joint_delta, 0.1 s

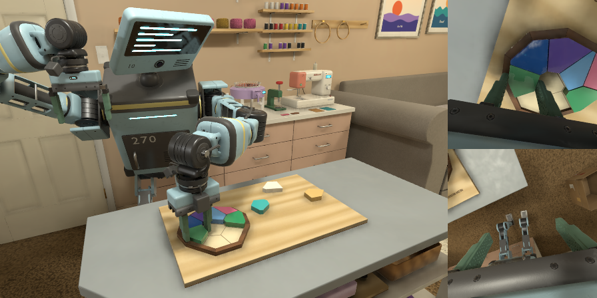R joints 155 40 -84 110 -54 106 -104, 389 -166 1142, 0 0 -100, 0 -100 0, 110. L joints 118 14 -83 61 85 -95 -111, 633 99 898, 0 0 -100, -38 93 0, 47. Torso joints 360. Camera 1156 67 1302, -92 18 -35, 21 98 -3

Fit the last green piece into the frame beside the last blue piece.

L499500501497502500497514
